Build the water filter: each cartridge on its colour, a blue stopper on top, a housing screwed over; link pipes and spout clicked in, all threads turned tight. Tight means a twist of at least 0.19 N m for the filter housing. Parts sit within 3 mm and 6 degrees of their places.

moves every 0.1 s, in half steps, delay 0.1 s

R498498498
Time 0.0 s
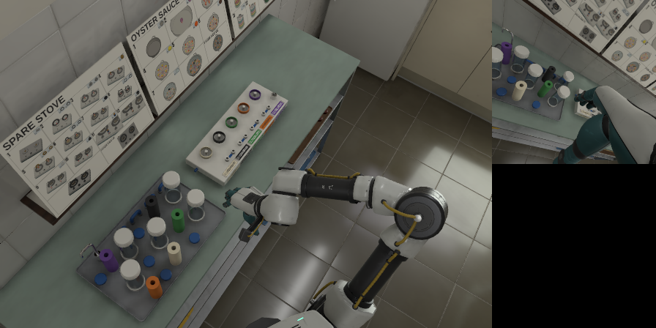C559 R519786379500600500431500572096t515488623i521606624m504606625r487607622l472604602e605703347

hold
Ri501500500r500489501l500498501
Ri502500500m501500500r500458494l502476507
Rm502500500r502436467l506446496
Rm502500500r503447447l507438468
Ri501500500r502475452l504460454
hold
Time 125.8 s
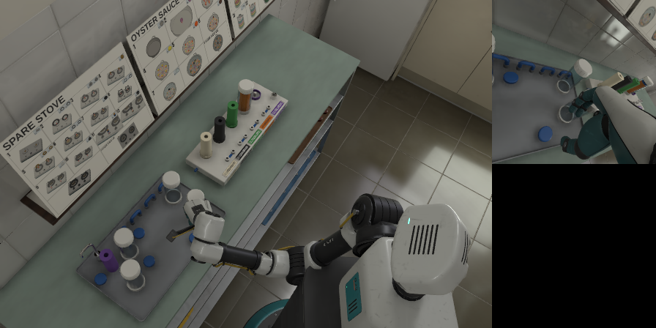C559 R484835393501600500463500593041t515520624i524575625m506575625r490540565l479539559e566816354

R502592498
R502570500
R502544500i500501500
R502518498
R502506498
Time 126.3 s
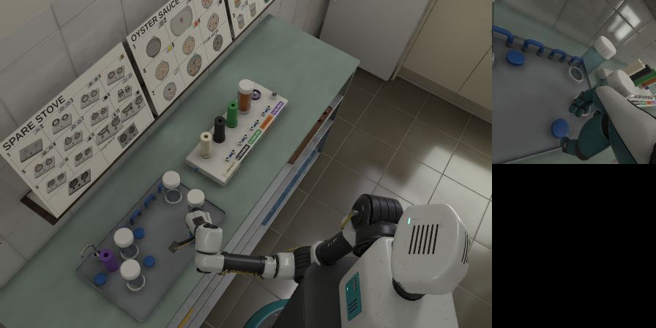C559 R484855393501600501463500593044t515517624i524576625m506576625r490540566l479539560e572818355

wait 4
R500496498
hold
hold
hold
R500510498500498500500
R500524498
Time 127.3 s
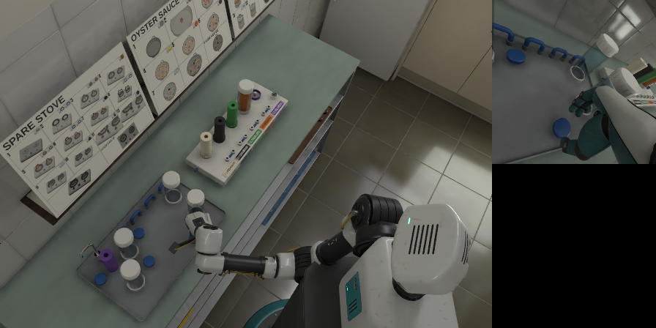C559 R484857393500600501463500593045t515517624i524577625m506576625r490540566l479539560e572818355

R502532498
R502528498
R502520498
R502514498
hold
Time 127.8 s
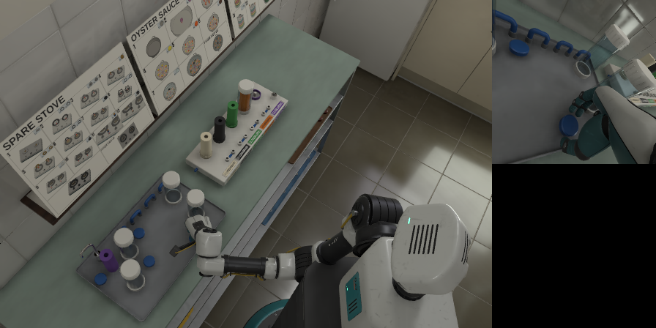C559 R484864393501600500462500592045t515517624i524577625m506576625r490540566l479539560e573818355

hold
hold
Rt500506500i500494500m500495500
Rt500502500i500499500m500499500
Rt500507500i500497500m500498500r500500498l500500498
Rt500504500i500495500m500496500r500500499l500500499
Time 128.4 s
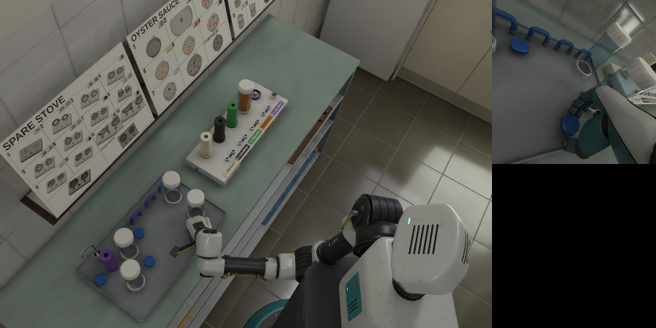C559 R484864393501600500462500592039t515520624i524574625m506574625r490540566l479539560e573818355

Ri500495500
Rt500503500i500495500r500500501l500500501
Rt500499500i500499500m501500500
Rt500504499i500498499m500499499l501500500
Rt501509498i499496499m500497499r500500497l501500497
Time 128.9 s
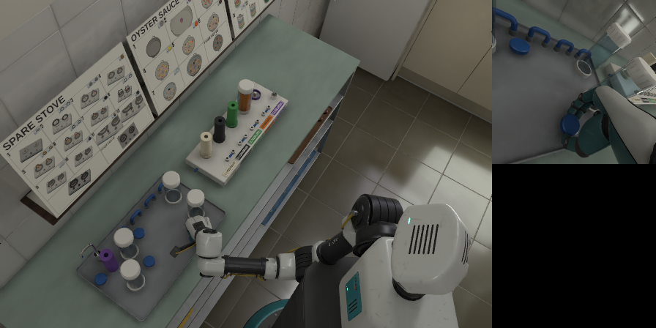C559 R484864393500600500462500592034t515522624i524571626m506571625r490540566l478539560e573818356

hold
R500494498
R500480500i500495499r500500497l501500498
R500458500t500507499r500500497l501500498
R500426500l500500498
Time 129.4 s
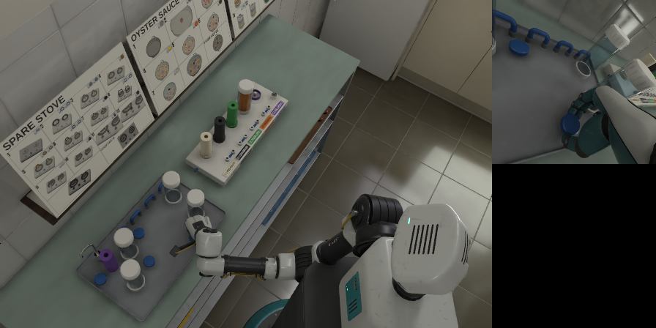C559 R484862393500600500462500592032t515523624i524571625m506570625r490540562l479539556e573818355

R502400498r500500497l500500498
R502382498500498500500
R502378502m500497499r500501497l500501498
R501382506500496500500
R504392511500494500500
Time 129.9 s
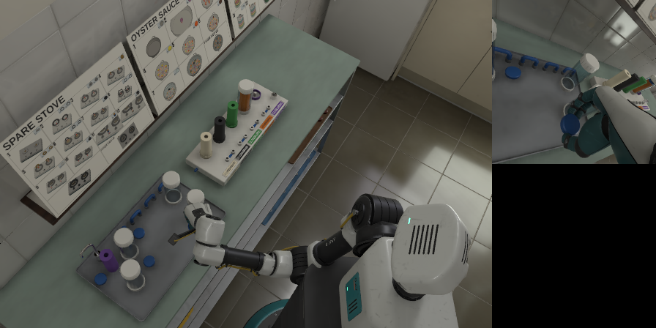C559 R484837394500600500461500592032t515523624i524570625m506570625r491540558l479540553e569817355

R510416535500492500500r499501499l500501499
R517442562500494498500
R526468593500494498500
R528484607r500501499l500501499
R532494616502496500500
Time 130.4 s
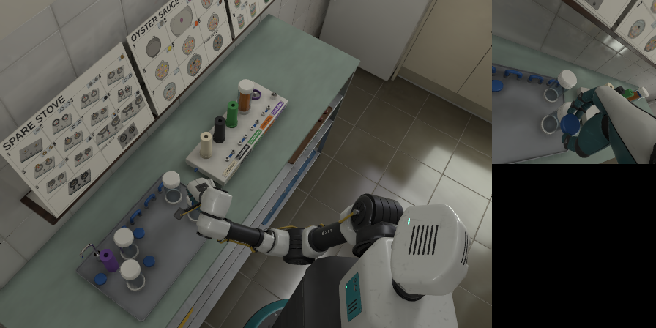C559 R488822408500600500456500590032t515523624i524570625m506570625r490541557l478541552e565815369

R532500614
R532502614
R531500612500498500500
R532498614500496500500
R532496616500496502500
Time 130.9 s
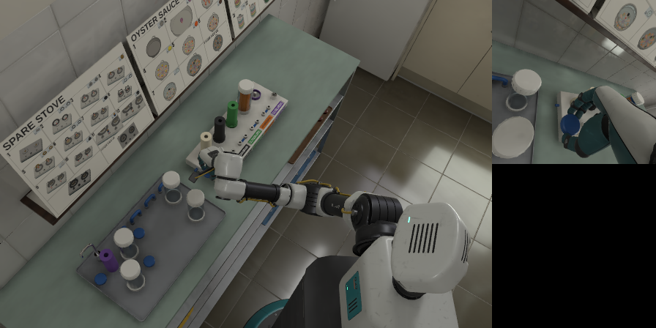C559 R495823438501600500454500589032t515523624i524570625m506570625r490542556l478542551e579807404

R532496616500496502500
R530494617500496500500
R530492615500496500500
R530490615500494500500
R530488617
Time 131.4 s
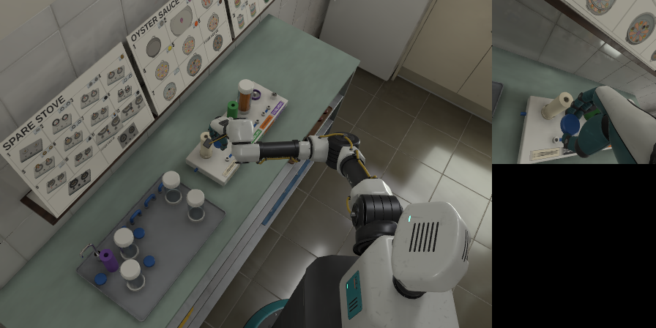C559 R503822467501600500451500587032t515523624i524570625m506570625r490542556l478542551e595781432

R530488615500496502500
R530490617502496502500
R530492617502496502500
R530496615
R528502607500498500500
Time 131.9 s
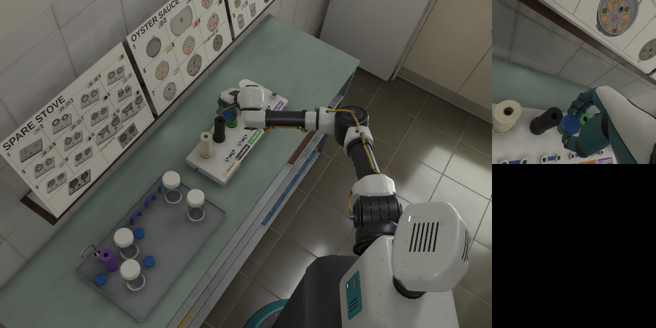C559 R510821497500600500447500585032t515523624i524570625m506570625r490542556l478542551e597760440

R521512578t502508498i499496499r500501499
R513518542502498500500
R507512515
hold
Rt500507499i499495499
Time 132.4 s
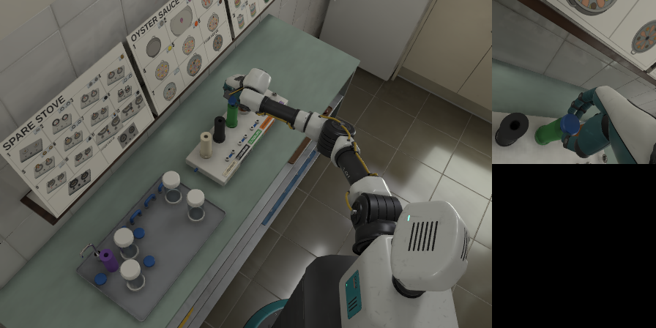C559 R514824512500600500446500584032t516524624i524571625m506570625r490543556l478542551e588771436

hold
hold
hold
hold
R501496494
hold
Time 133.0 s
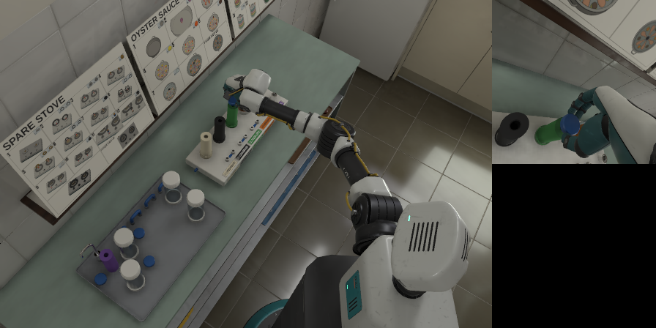C559 R514824512500600501446500584032t516523624i523571625m506570625r490543556l478542551e588772436

hold
hold
R505504495
R505512495
R505518495
R503514495
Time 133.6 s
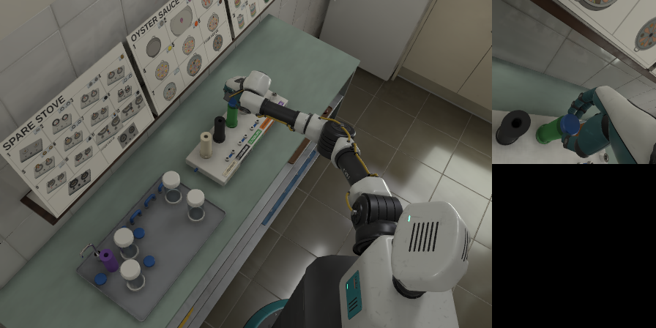C559 R514826511500600500446500584032t516523624i523571625m506570625r490543556l478542551e588772436

R501510496t499507499
R501508496
hold
hold
hold
Rt500504500i500498500m500499500
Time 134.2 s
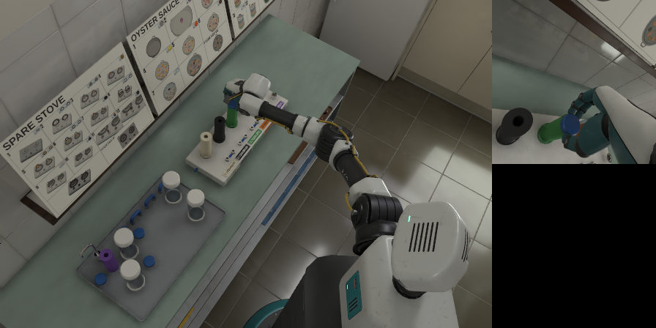C559 R514829511500600501446500584033t515523624i524571625m506570625r490543556l478542551e587775434

Rt501500500i500499500m500499500
Rt500498500i500502500m500502500
Rt500496500i500504500m500504500
Rt500489500i500511500m500512500r500499502l500499501
Rt500485500i500517500m500516500r500498506l500500503
R501494496500500500500i500512500m500512500r500499504l500499504
Rr500497504l501498506
Rr500499505
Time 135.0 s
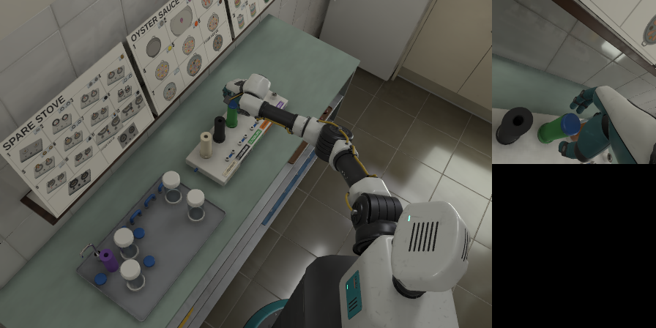C559 R514829511500600500446500584062t515509624i524586625m506586625r490541560l478541553e587775434

Rl500499502
Rl500500502
Rr500500502
R501488494
R499472492r500500501
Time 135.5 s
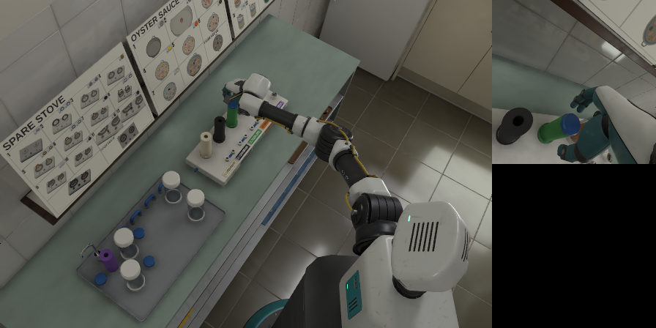C559 R514829511500600500446500584066t515506624i524587625m506587625r490540565l478540559e587775434

R490458477500496500500
R473452452500494500500l501499501
R457460424500486500500
R443472406500478500500
R436482401498470500500
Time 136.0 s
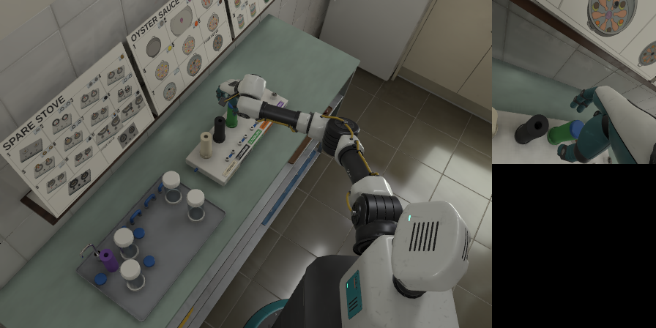C559 R507821501500600501441500581066t515506624i524587625m506587625r490540566l479539560e591770437

R434488400498466500500
R432488400500464500500
R434490398500462500500
R432490396498460500500
R434490398498458500500
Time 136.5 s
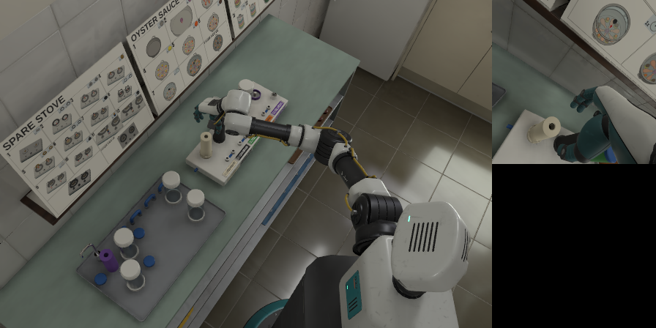C559 R491818477500600500420500560066t515506624i524587625m506587625r490540566l479539560e587777433

R434492398500458500500
R434494400500460500500
R433494396500460500500
R436494397500462500500
R438498397500462500500
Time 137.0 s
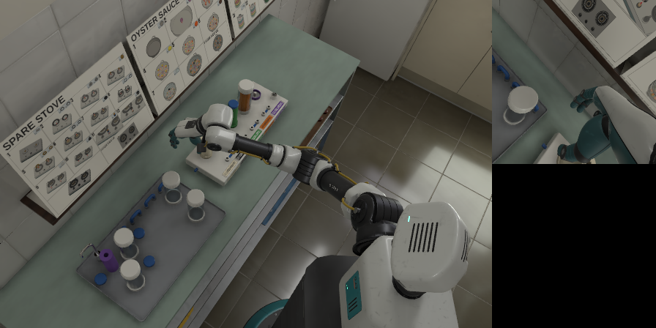C559 R474817451500600500404500528066t515506624i524587625m506587625r490540566l479539560e572789421

R438500397500462500500
R440500397500462502500
R439500395500464502500
R441502394498464500500
R441504394498464500500
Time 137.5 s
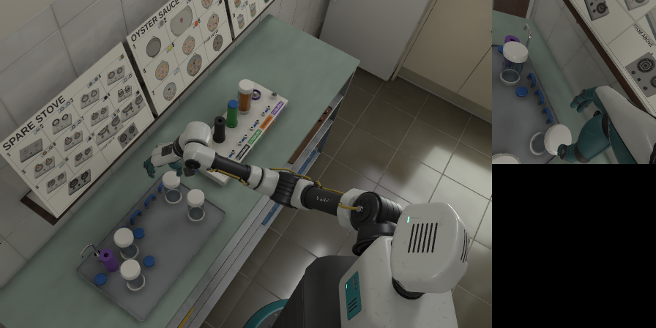C559 R458818426500600500400500496066t515506624i524587625m506587625r490540566l479539560e555795405

R442504396500464500500
R441506394500464500500
R441504394500464500500
R444504396500464502500
R444504396500466502500
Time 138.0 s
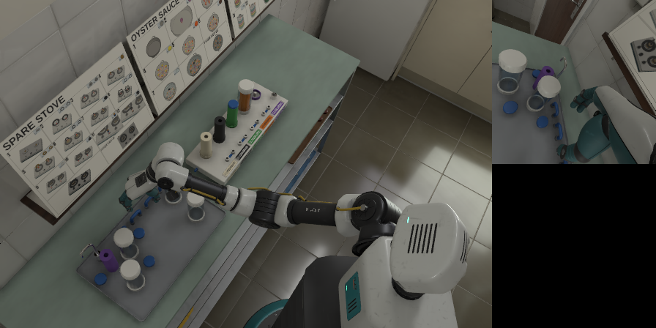C559 R443820400501600500406501466066t515506624i524587625m506587625r490540566l479539560e539792387

R444508400500466502500
R455508416500472500500
R470510442500480500500
R484508468500490502500
hold
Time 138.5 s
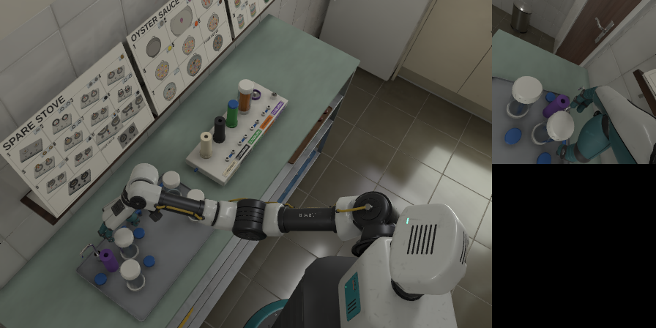C559 R432823381501600500417501444066t515506624i524587625m506587625r490540566l479539560e526780374

hold
R504496497
hold
R501500496
R502514498
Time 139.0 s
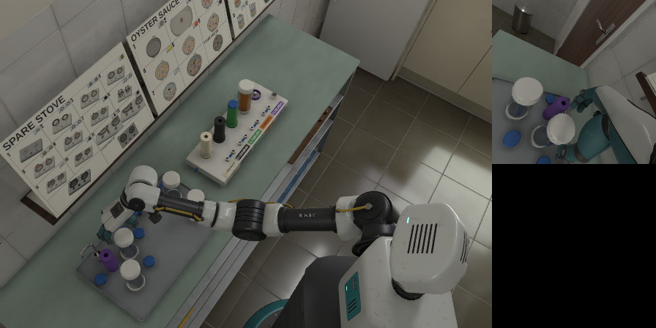C559 R431824380500600500417500444066t515506624i524587625m506587625r490540566l479539560e526780373

R502528498
R504534497
R504528497
R504520497
R504516497
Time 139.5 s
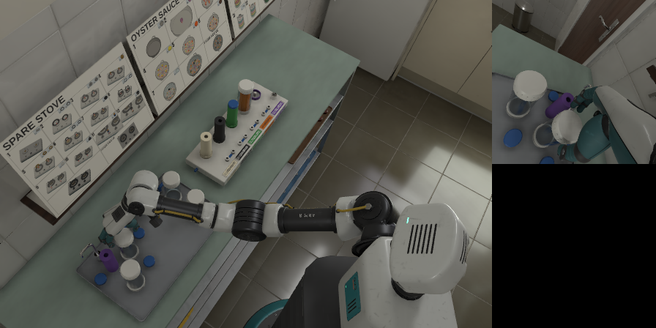C559 R431831380500600500417500444066t515506624i524587625m506587625r490540566l479539560e526780373

hold
R502500498
hold
hold
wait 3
R506496499
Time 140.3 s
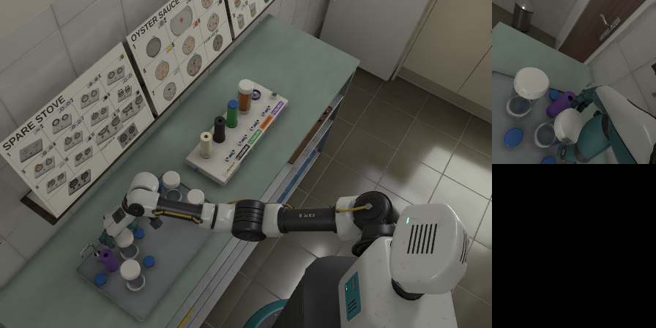C559 R431833380500600500417500444066t515506624i524587625m506587625r490540566l479539560e526780373

hold
R504496501
hold
hold
hold
